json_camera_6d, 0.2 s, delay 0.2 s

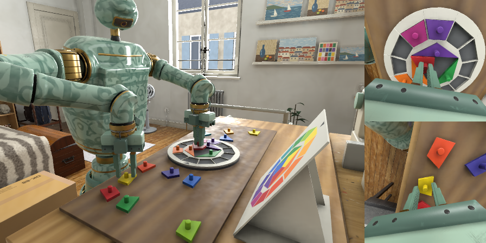R -164 149 638, 0 97 26, 100 -1 3, 32. L 64 79 837, 1 96 26, 77 16 -62, 11. Base. Camera 1143, -1 -96 -26
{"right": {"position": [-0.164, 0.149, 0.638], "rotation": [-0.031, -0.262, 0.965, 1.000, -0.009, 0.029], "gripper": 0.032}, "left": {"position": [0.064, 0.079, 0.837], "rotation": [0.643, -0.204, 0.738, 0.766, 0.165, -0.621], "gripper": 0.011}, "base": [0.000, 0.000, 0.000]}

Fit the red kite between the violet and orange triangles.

{"right": {"position": [-0.164, 0.150, 0.638], "rotation": [-0.030, -0.261, 0.965, 1.000, -0.010, 0.028], "gripper": 0.032}, "left": {"position": [0.064, 0.084, 0.839], "rotation": [0.643, -0.204, 0.739, 0.766, 0.164, -0.621], "gripper": 0.000}, "base": [0.000, 0.000, 0.000]}
